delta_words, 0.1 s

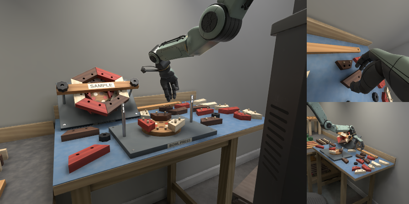R 94 184 947, 19 98 -8, 37 0 93, 54, tips 19 19 149, 30 93 150, 8 93 150, -13 48 79. Base. Camera 281, 0 22 98, 100 1 0

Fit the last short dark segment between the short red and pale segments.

R left 3 down 7 away 17 ccw 13 tipright 3 close 1t500500500i500500500m500500500r500500499
